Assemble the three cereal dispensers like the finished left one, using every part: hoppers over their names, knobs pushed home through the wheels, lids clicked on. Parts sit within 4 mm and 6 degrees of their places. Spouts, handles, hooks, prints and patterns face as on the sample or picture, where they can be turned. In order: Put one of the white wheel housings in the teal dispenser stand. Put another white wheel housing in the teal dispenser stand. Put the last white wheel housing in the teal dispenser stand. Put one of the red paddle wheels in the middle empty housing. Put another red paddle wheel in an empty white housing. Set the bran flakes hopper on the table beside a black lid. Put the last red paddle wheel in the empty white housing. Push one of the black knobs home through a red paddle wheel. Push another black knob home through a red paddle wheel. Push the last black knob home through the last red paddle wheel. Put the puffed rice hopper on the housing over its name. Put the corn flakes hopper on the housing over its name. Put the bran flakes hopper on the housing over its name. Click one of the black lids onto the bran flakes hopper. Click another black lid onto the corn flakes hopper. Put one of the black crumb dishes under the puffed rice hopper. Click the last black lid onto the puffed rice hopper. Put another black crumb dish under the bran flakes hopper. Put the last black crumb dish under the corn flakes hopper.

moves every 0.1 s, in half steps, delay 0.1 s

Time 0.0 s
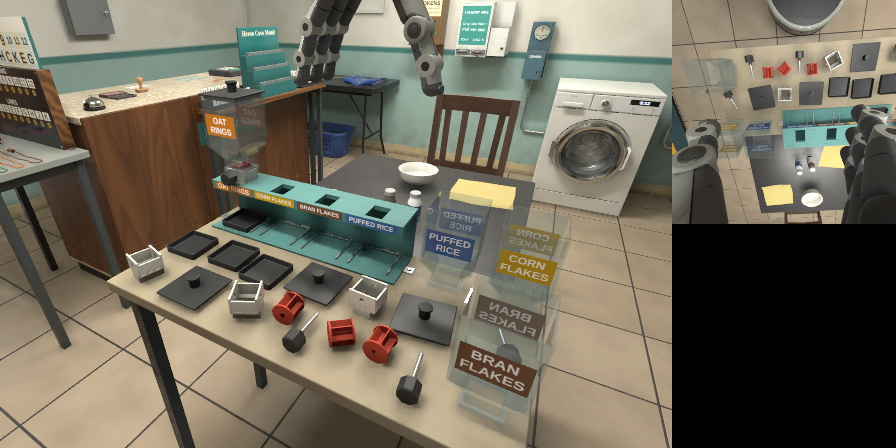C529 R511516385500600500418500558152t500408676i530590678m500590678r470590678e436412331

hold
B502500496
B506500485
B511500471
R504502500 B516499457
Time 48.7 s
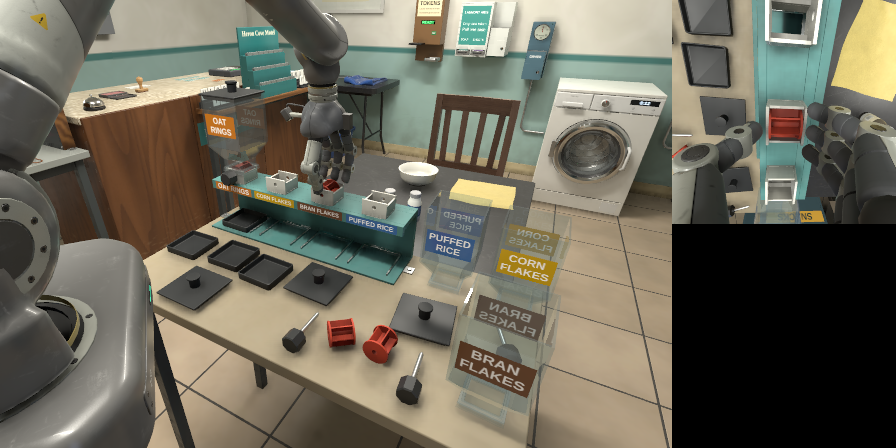C529 R495580452503600504547495588054t500461676i530537678m500538678r470536678e447467373

R492454477
R487446449498502501500
R495462422
R514494407
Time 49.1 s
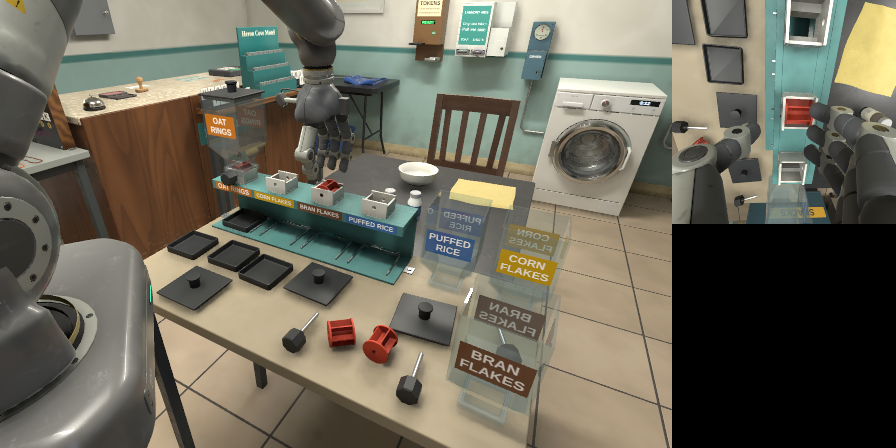C529 R493570444503600504548495588057t500458676i530539678m500539678r470539678e445460367

R530524402496502502500
R534536403e511480469
R535540404e513484475
R536540406498502501500e520488476
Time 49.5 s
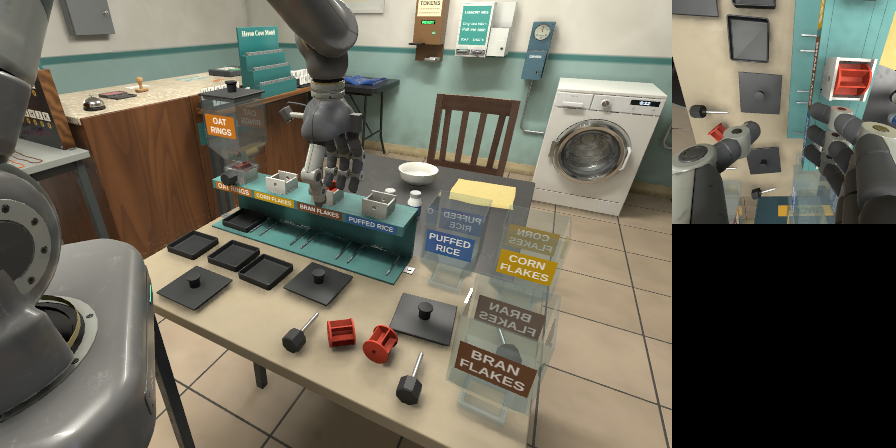C529 R499576422502600503549496587057t500458676i530539678m500539678r470539678e446452356

R538542407e524490479
R538542405e524494481
R536540406498502501500e525496483
R536540406496502502500
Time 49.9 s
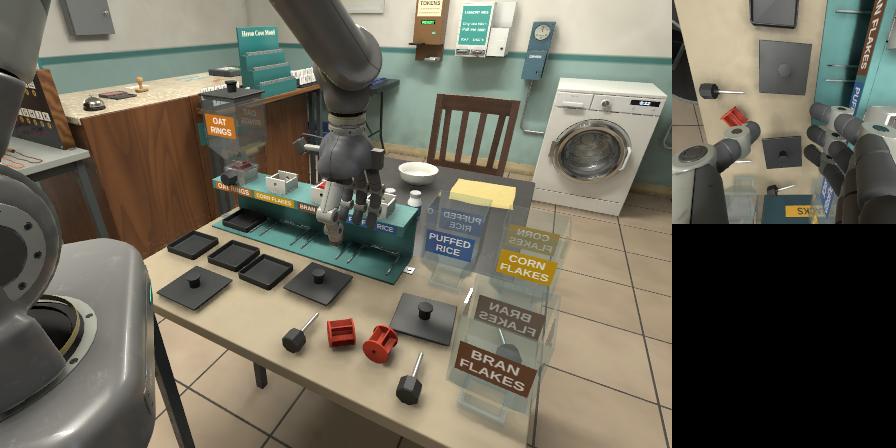C529 R507585401502600502549497587057t500458676i530539678m500539678r470539678e451450351

R536542406
R537542408
R535542409498502501500
R533542414
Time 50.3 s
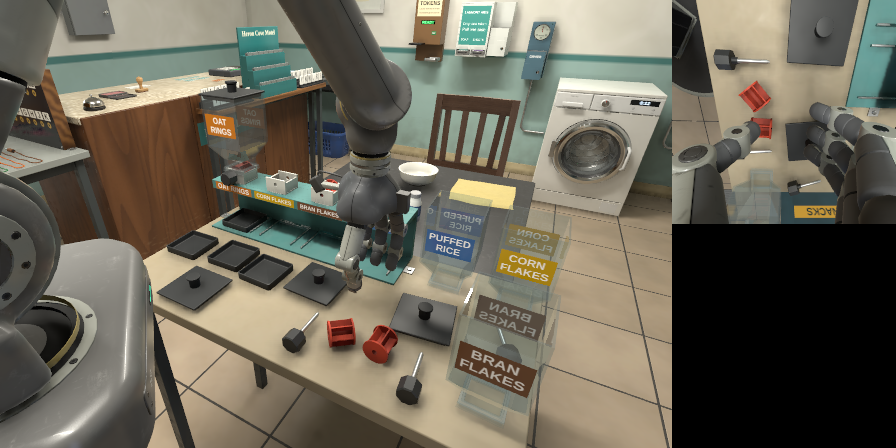C529 R515594380501600501550499586057t500458676i530539678m500539678r470539678e458450347

R528540429
R518536451498500501500
R509526475
R504512489
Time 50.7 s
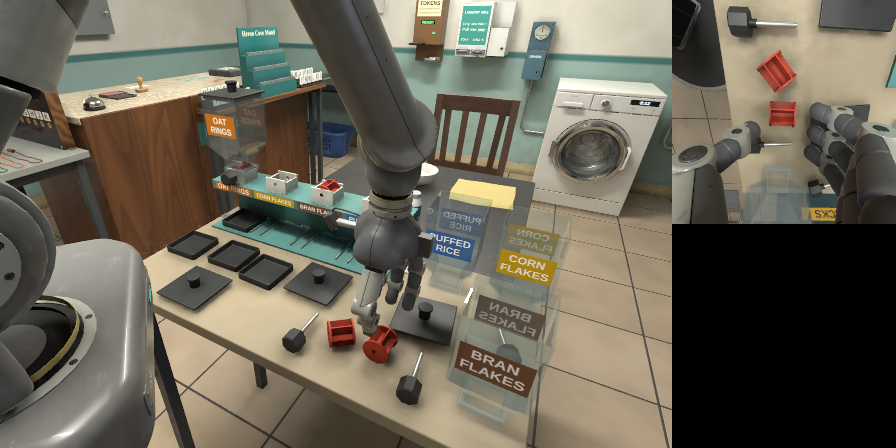C529 R520603367500600500551500586058t500458676i530539678m500539678r470539678e468452345

hold
hold
hold
R501512502
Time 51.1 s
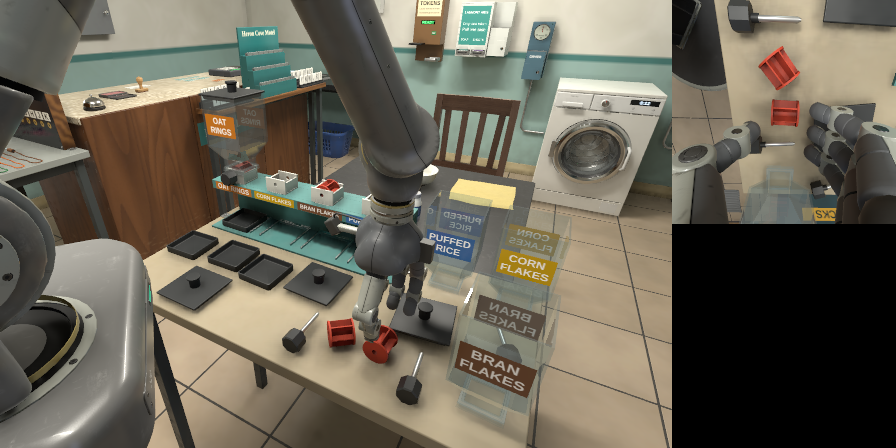C529 R520604366500600500551500586058t500458676i530539678m500539678r470539678e469453345

R501526502
R501534502
R498538501
R499534498
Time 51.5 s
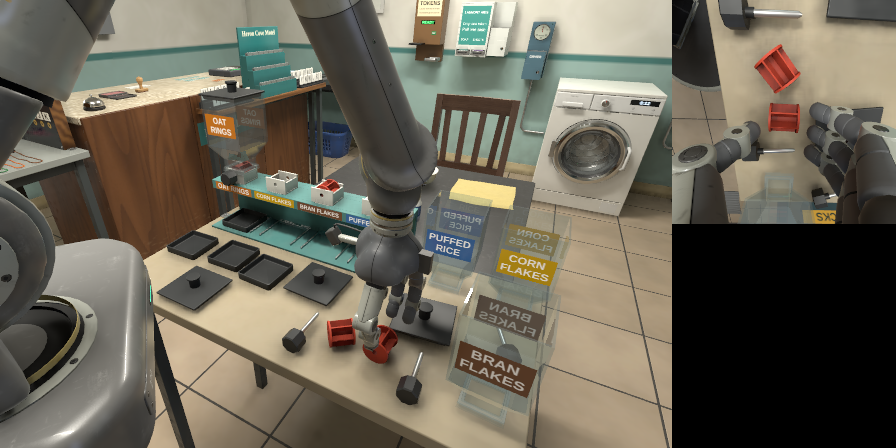C529 R520610366500600500551500586058t500458676i530539678m500539678r470539678e472455348

R500528500e512516517
R500514500e505510511
hold
hold
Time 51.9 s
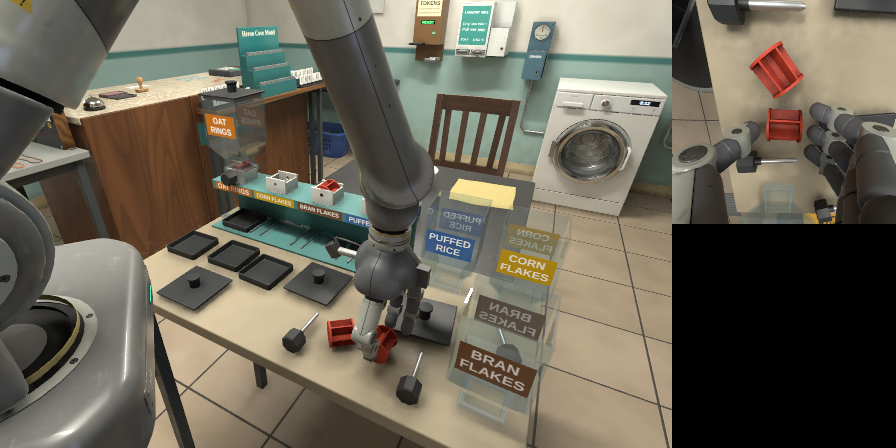C529 R520615366500600500551500586058t500458676i530539678m500539678r470539678e475459351

Rt500504500i500496500m500496500r500496500
Rt500512500i500488500m500488500r500488500
R500500500m500488500
Rt500508500i500494500m500494500r500494500
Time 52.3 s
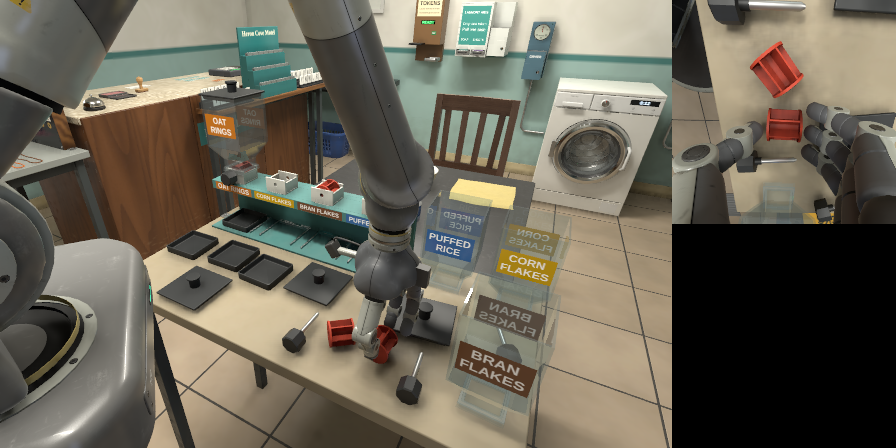C529 R520615366500600500551500586045t500464676i530533678m500533678r470532678e475459351

Rt500508498i500497499m500496499r500497499
Rt500519494i500493498m500490497r500493498
Rt500529489i500487496m500483495r500487496
Rt500526489m500482494
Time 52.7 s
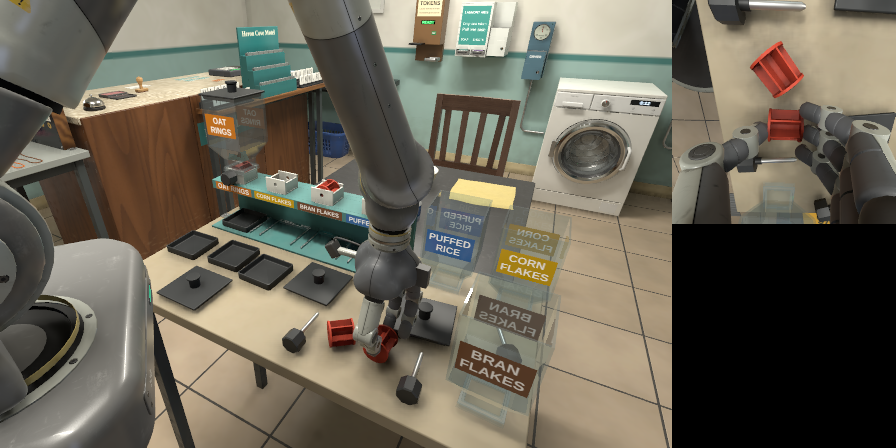C529 R520615366500600500551500586038t500471675i530525677m500533679r470525677e475459351

Rt500523491i500490497m500475493r500490497
Rt500517495i500496500r500496500
Rt500513497i500499501m500476495r500499501
Rt500510497i500502501m500477495r500502501
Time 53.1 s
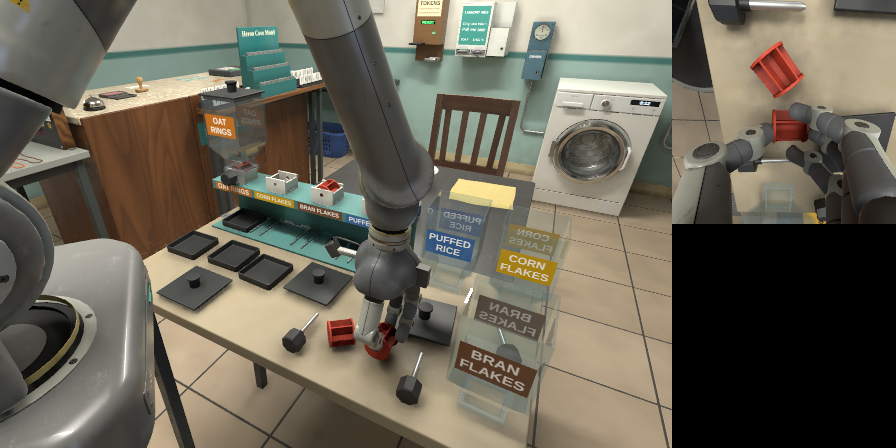C529 R520614366500600500551500586037t500477673i530514674m500538679r470514674e475459350

Rt500508498i500503501m500479496r500504501
R501500502t500504499i500505502m500482497r500505502
R501484502t500503500i500505502m500483497r500505502
R500464500t500503499i500505501m500485497r500504501
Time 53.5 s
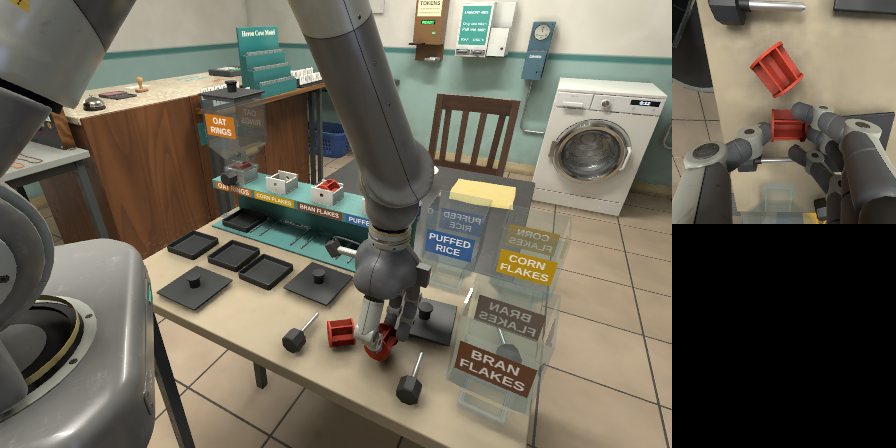C529 R520614366500600500551500586038t500474675i530518676m500536679r470518676e475459350

R499438503t500504499r500503501
R498418510t500504499i500503501m500487497r500503501
R497412528m500485496
R497414543t500507498i500501500m500485496r500501500
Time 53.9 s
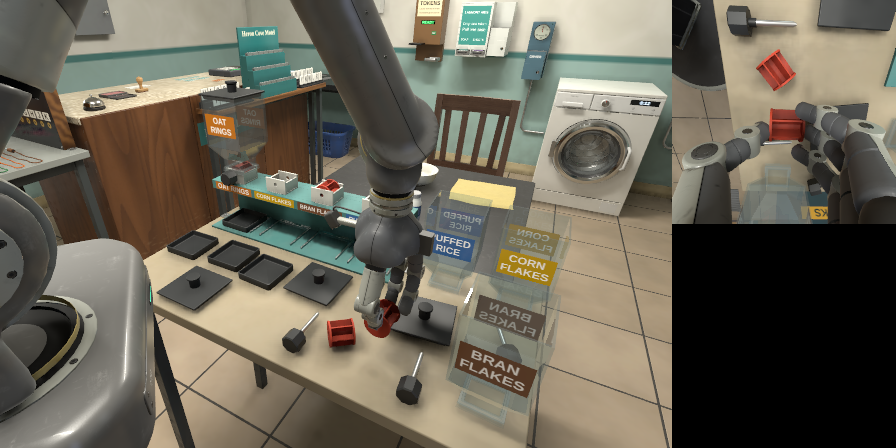C529 R520599368500600500551500586039t500471676i530522677m500533679r470522677e467452345

R496424561498498501500i500499500
R494436577t500509497i500498499m500485496r500498499
R492450588t500510497
R492458593500498500500
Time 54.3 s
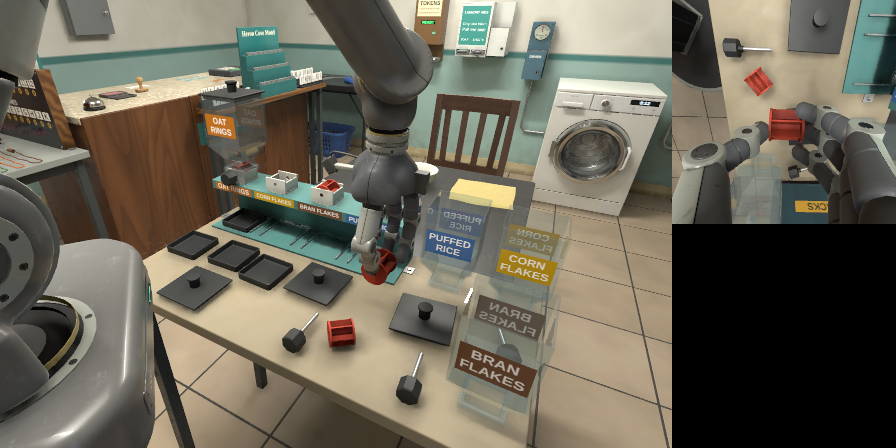C529 R519583383500600500550500587038t500471676i530522677m500533679r470522677e458447343

R490462594i500499500m500484496
R490462594500498500500e487516536
R495466594
R499470594
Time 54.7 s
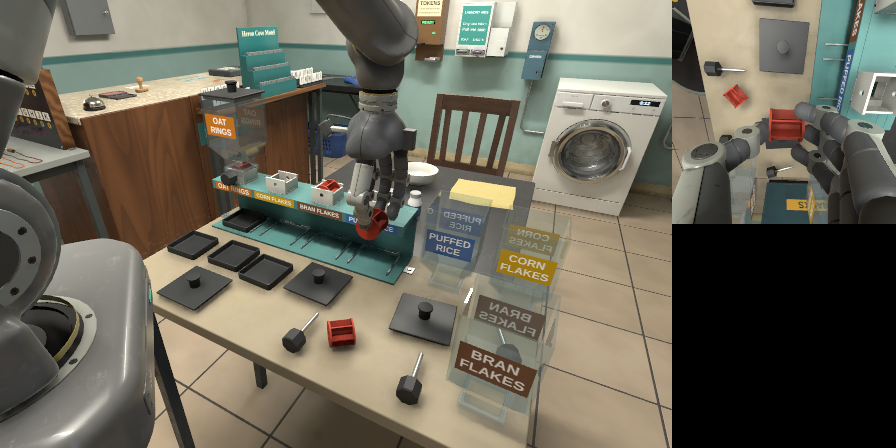C529 R517574403500600499549501587038t500471676i530521676m500533679r470521676e455450349

R506476591
R513482590
R520492587502498499500
R525500578
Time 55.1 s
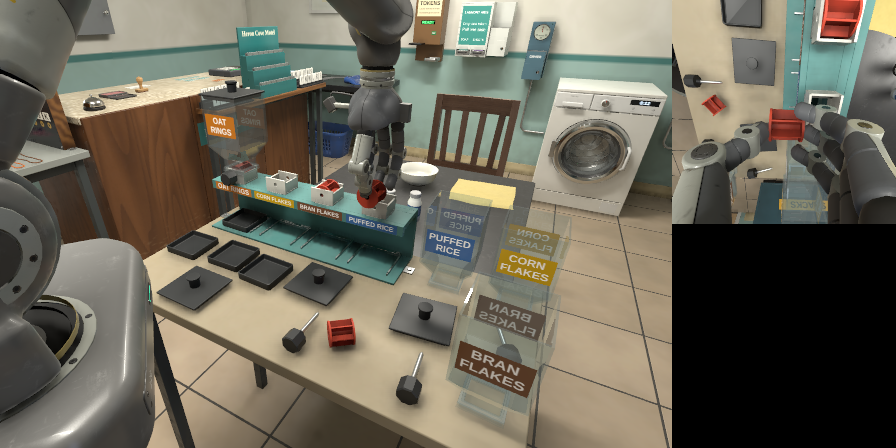C529 R519569424500600499549501587038t500471676i530521676m500533679r470521676e456457359

R524504561
R520504541
R511502519
R504500505
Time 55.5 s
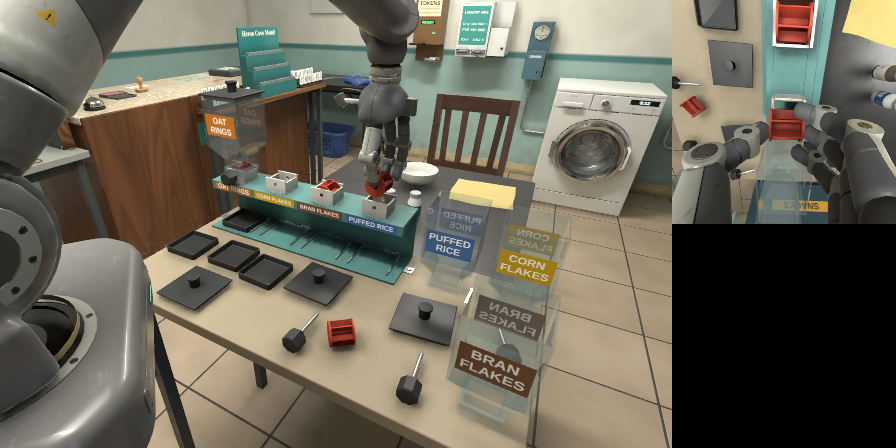C529 R524570436500600499548501588038t500471676i530521676m500533679r470521676e461466368

hold
hold
hold
R499502498506498498500
R498504496509498496500t500509498
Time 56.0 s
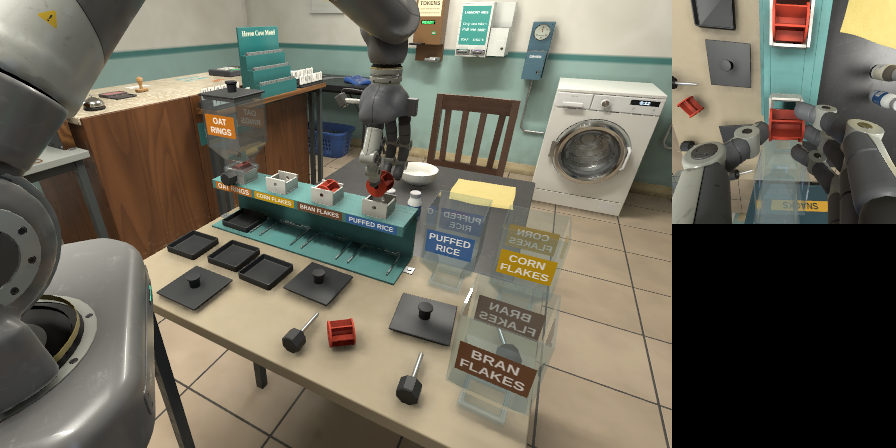C529 R524570436500600500548500588038t500471676i530521676m500533679r470521676e462466368

R498506496506498498500
R499508498
R500512500
R500510500m500485496
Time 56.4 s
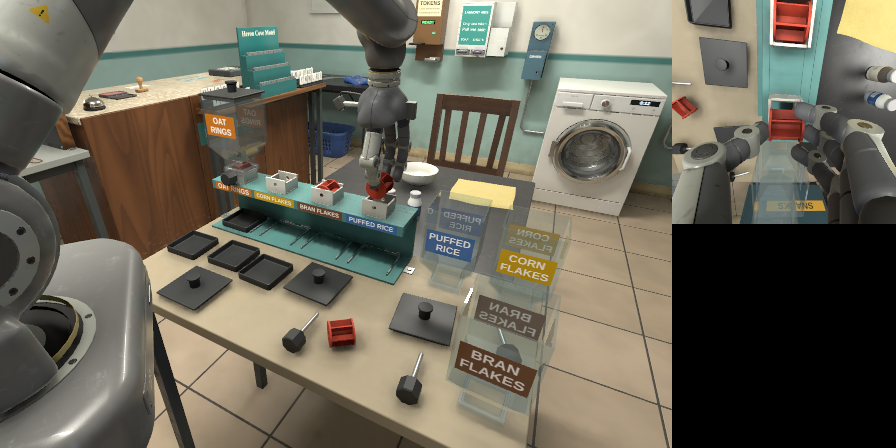C529 R524572436502600504547496588038t500471676i530521676m500533679r470521676e461464366

R500508500
R500510500t500508498i500501500m500486497
R502510499
R502510499
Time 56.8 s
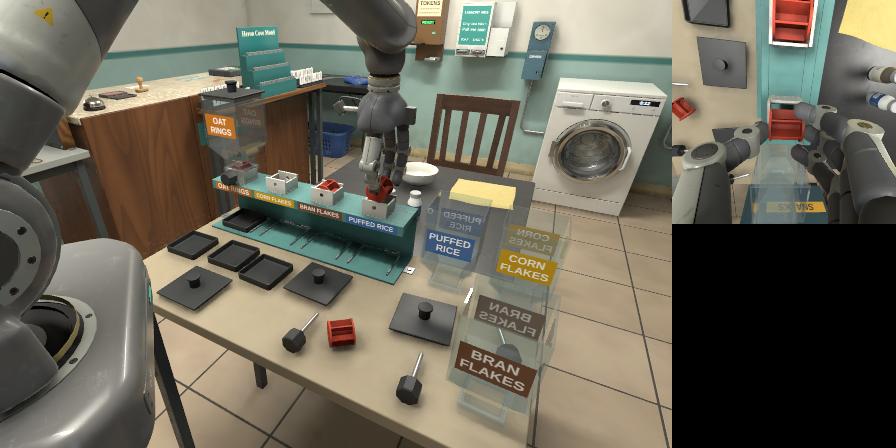C529 R524574436502600504547496588038t500471676i530521676m500533679r470521676e461465367

R500510500t500507498m500485496
R499510498
R499510498
R500510500
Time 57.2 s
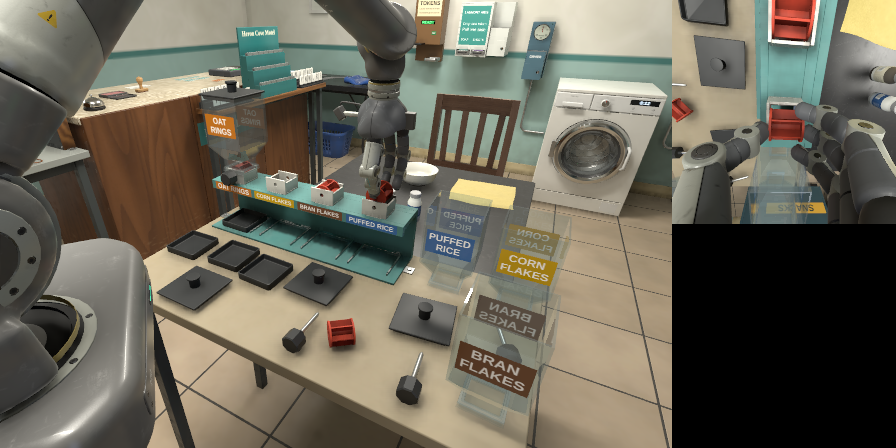C529 R524577436502600504547496588039t500470676i530521677m500533679r470521676e462466367

R500510500t500509498
R500510500
R500510500
R500510500
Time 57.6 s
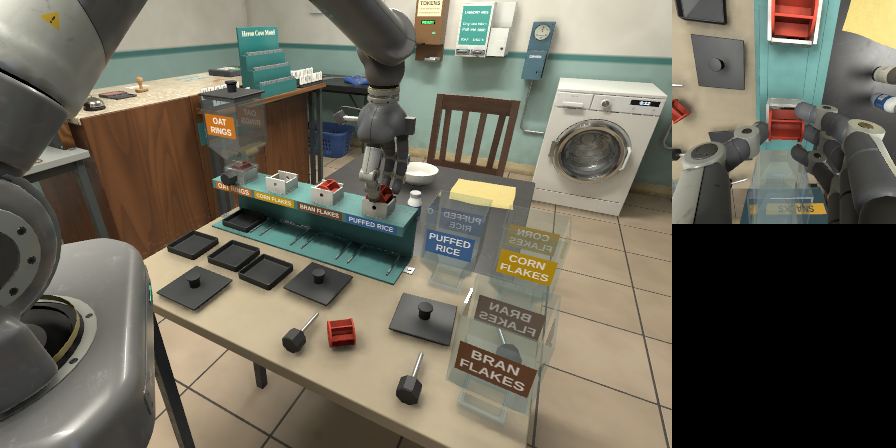C529 R524579436502600504547496588039t500470676i530521677m500532679r470521676e462467368

hold
hold
Rt500508498r500501500
hold
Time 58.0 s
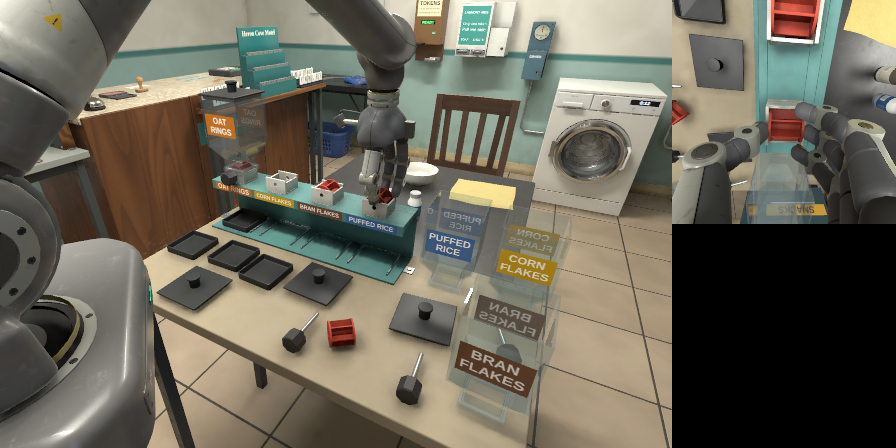C529 R524580436502600504547496588039t500470676i530521677m500532679r470521676e462467368

Rt500506498m500489497
Rt500502499m500496499r500499500
Rt500499500i500501500m500501500r500501500
Rt500498500i500502500m500502500r500502500
Rt500497500i500504500m500503500r500504500
Rt500496500i500505500m500504500r500505500
Rt500492500i500512501m500507500r500512501
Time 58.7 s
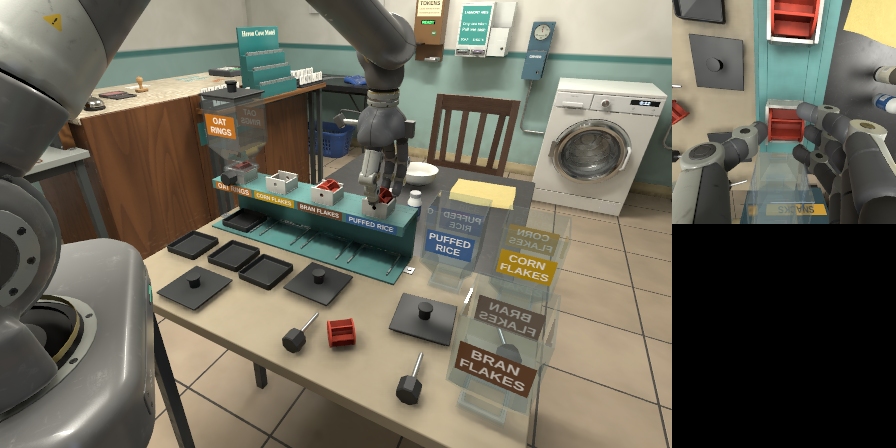C529 R524580436502600504547496588044t500468676i530524677m500535679r470524676e462467368

Ri500511501m500503499r500511501
Ri500509501m500500499r500509501
Rt500498500
R500498500t500497500i500505501m500501500r500505501e493500503
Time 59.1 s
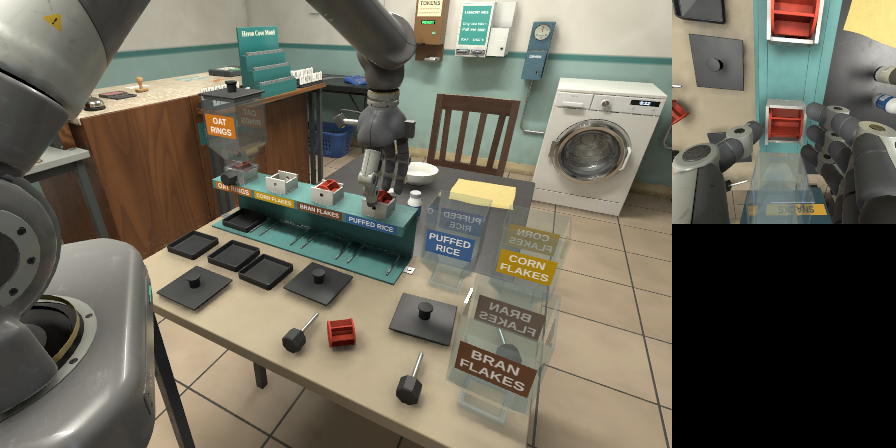C529 R524580436502600504547496588054t500461676i530535678m500539678r470535677e462467368

R499482498t500489500i500513501m500510500r500513501
R500464496500496500500t500480499i500520500m500518500r500520500
R512460471500482500500t500474500i500525500m500525500r500526500
R521470443497468499500t500474500i500525500m500525500r500525500
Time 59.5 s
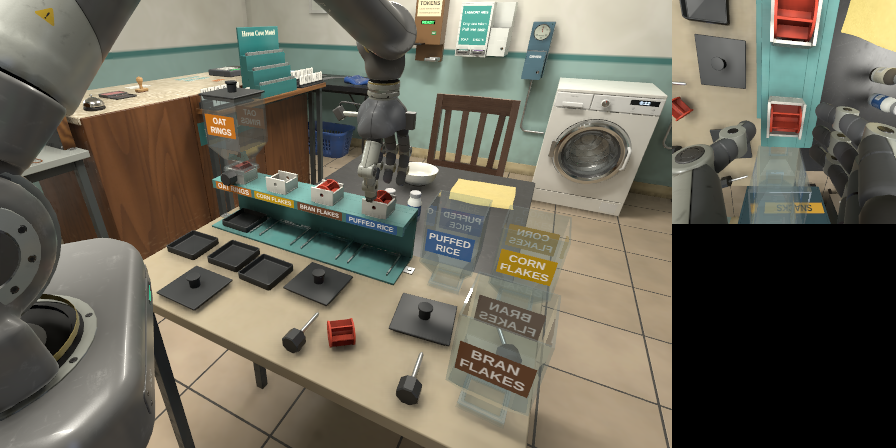C529 R524575435502600504544495590078t500449676i530550679m500550678r470550678e461466367

R529480425497460499500
R533488414498458501500i500509499
R535494409498458501500
R536496406497458499500
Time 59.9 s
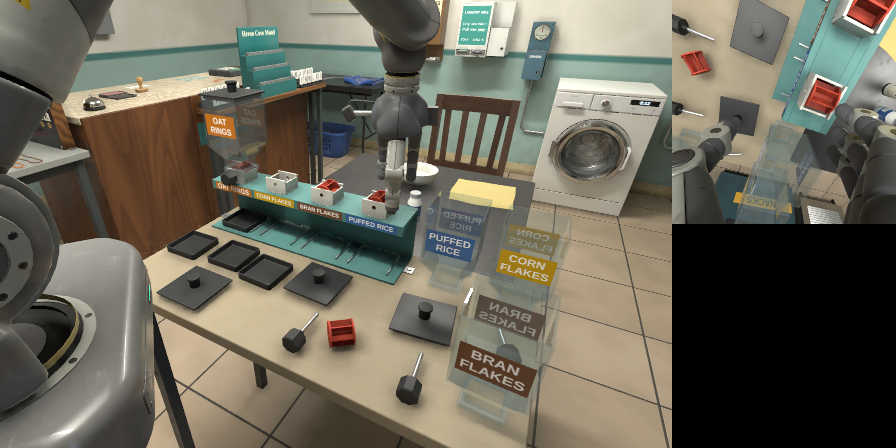C529 R531571418502600503515496599119t500428676i530571678m500571678r470571679e464458357

R534494407497460499500
R534494407497460499500e511480456
R536496406496458502500e513484460
R536496406496458502500e515486459
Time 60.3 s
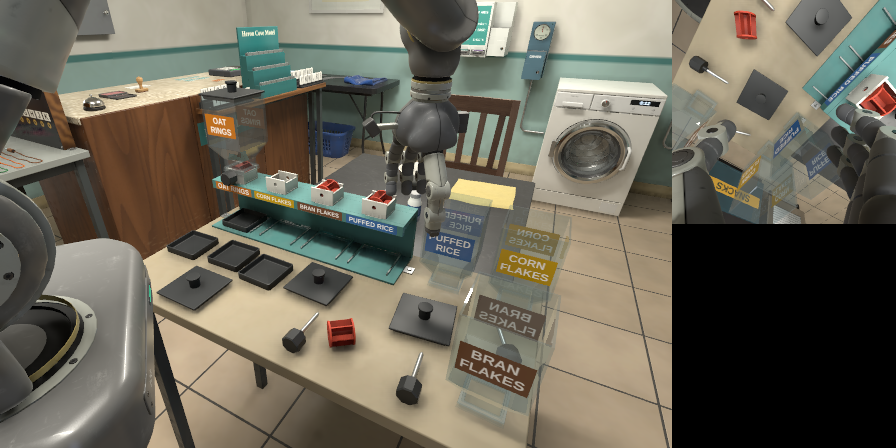C529 R538570397502600503482498598121t500427676i530571678m500571678r470571679e467452346

R537496408498460501500
R534496407497460499500
R534494407497458499500
R534496407498458501500
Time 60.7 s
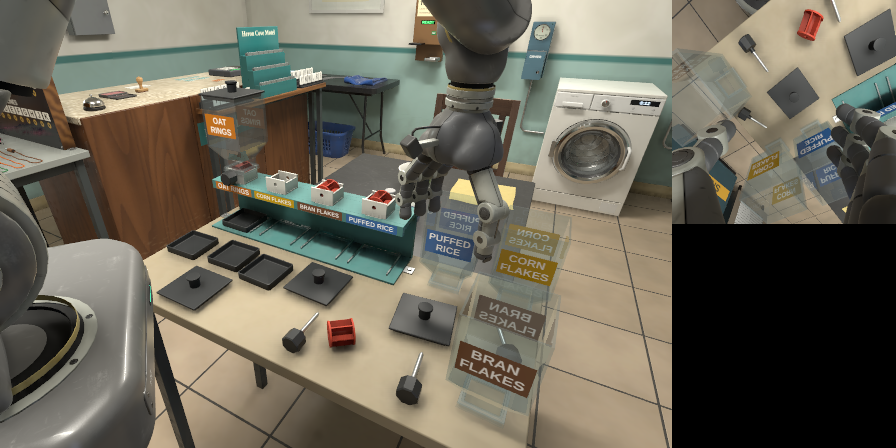C529 R546569376501600502452499588121t500427676i530571678m500571678r470571679e471449336

R536496406498460501500
R535498409498460501500
R532500412498460501500
R531504419498462501500
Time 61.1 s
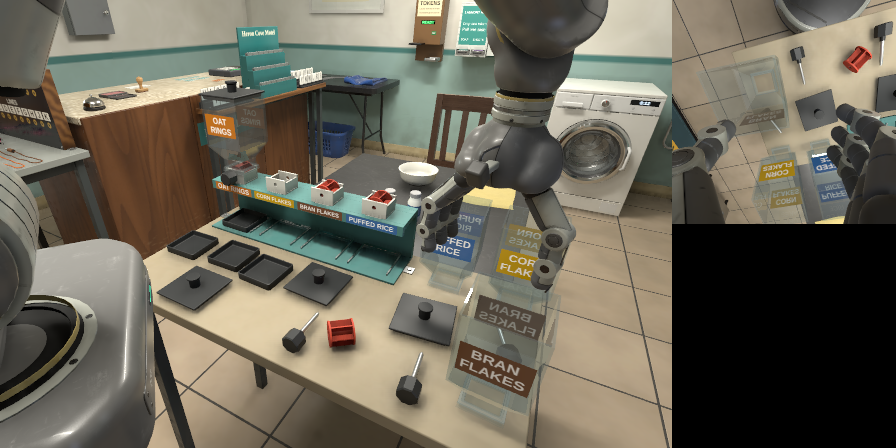C529 R553569355500600501427499568121t500427676i530571678m500571678r470571679e474447326

R524510440497470499500
R515514463497480499500
R504508485500490500500
R501502497
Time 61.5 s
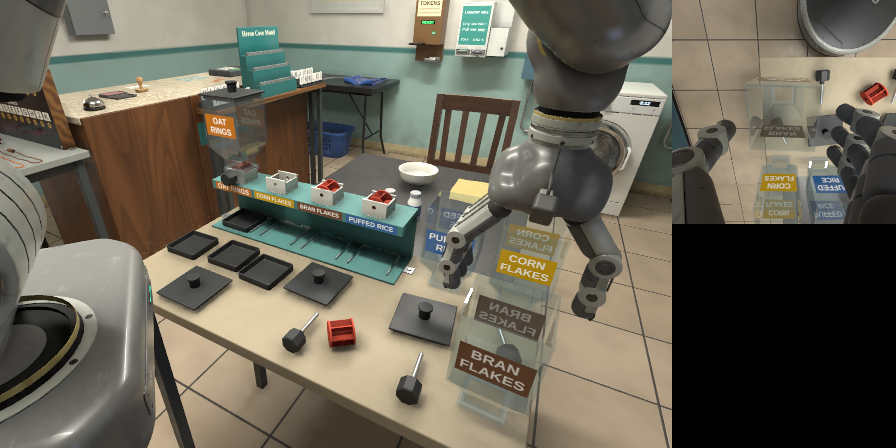C529 R557571344500600500414500552121t500427676i530571678m500571678r470571679e477448321

hold
hold
R500514500
R500526500
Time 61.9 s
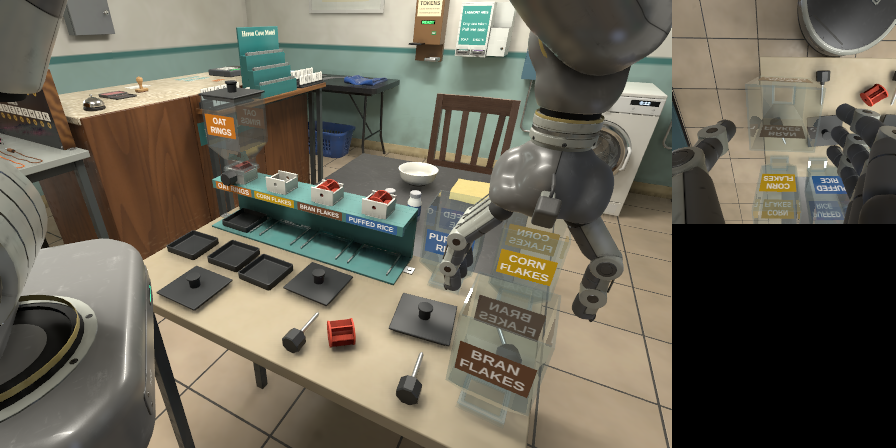C529 R557571344500600501414500551121t500427676i530571678m500571678r470571679e478448321

R500534500498500501500
R501538502e513512516
R500536500
R500528500
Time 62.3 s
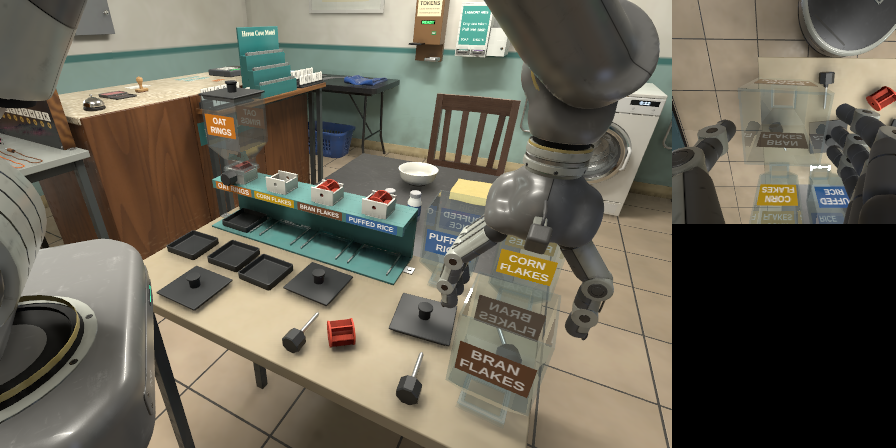C529 R557579344499600500414500551121t500427676i530571678m500571678r470571679e481450323

R500514500
hold
hold
Rt500504499i500495500m500497499r500497499
Rt500512499i500488500m500489499r500489499
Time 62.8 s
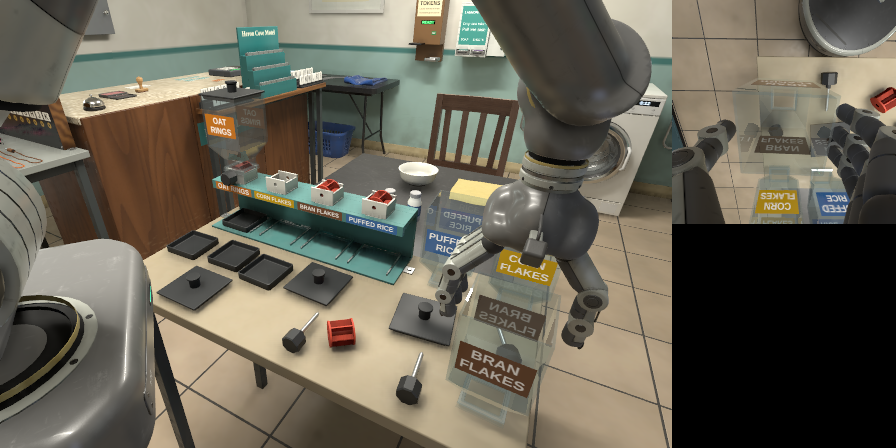C529 R558582344500600500414500551121t500427676i530571678m500571678r470571679e483452324

Ri500488500m500489500r500489500
Rt500502500i500498500m500499500r500499500
Rt500511501i500495501m500496501r500496501
Rt500524500i500489501m500489501r500489501
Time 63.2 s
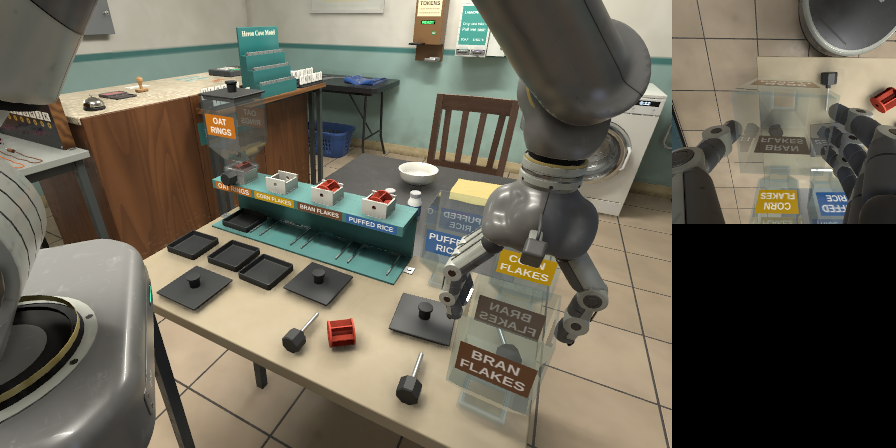C529 R557582344500600500414500551104t500435676i530562678m500563678r470563678e483452324

Rt500533498i500483501m500483501r500484501
Ri500483500r500484500
Rt500531496i500480499m500482499r500482499
Rt500529497i500482499m500483499r500483499
Rt500526498i500483500m500485500r500485500
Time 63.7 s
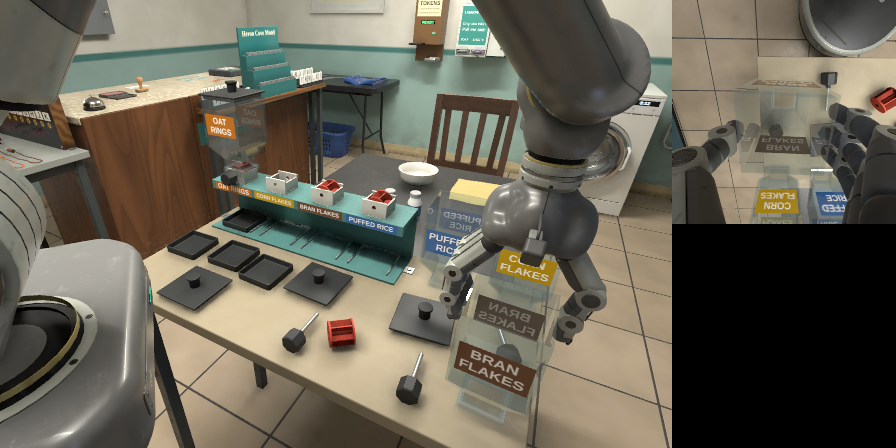C529 R557582344500600500414500551100t500438676i530561678m500561678r470561678e483451324

R499498498t500522499i500487500m500488500r500488500
R499482498t500519499i500489500m500491500r500491500
R498462501t500516499i500491500m500492500r500492500
R481440511t500514500i500492500m500493500r500493500
R459430520t500513500i500493500m500494500r500494500
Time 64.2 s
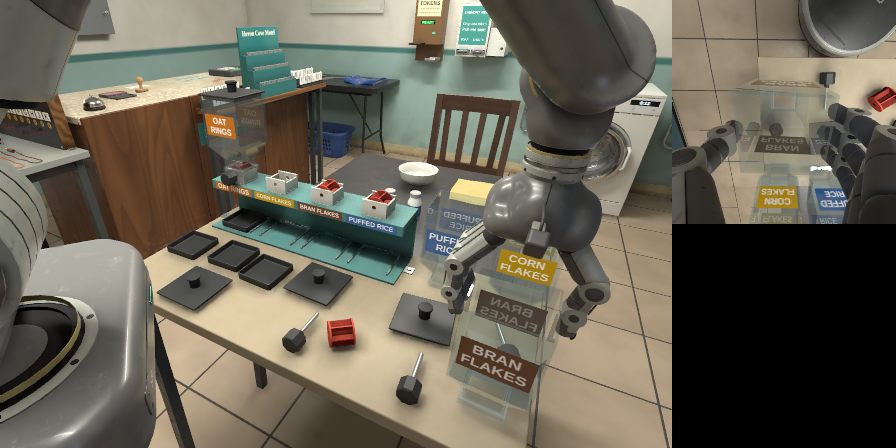C529 R557578344500600500414500551100t500437676i530561678m500561678r470561678e481450323

R433446531t500512500m500495500
R416468538r500495500
R408484544t500511500i500493500
R404492546
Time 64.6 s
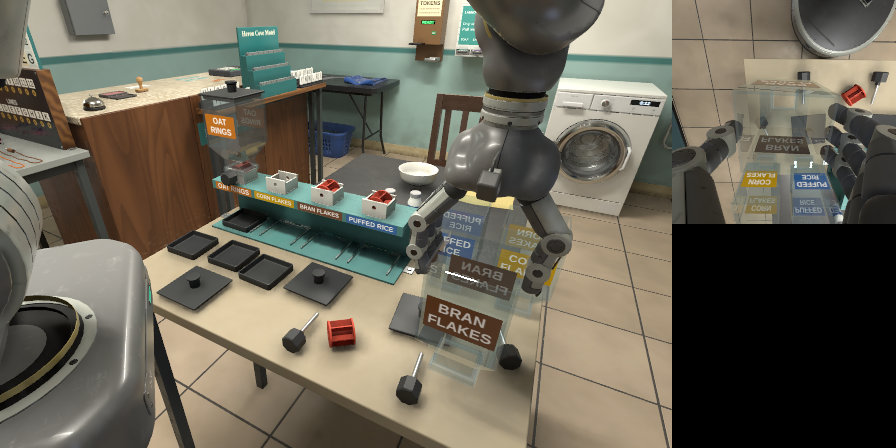C529 R544567350500600500414500551101t500437676i530561678m500561678r470561678e467443320

R403494544
R404494546
R406494545t500513500m500494500r500494500
R406496545
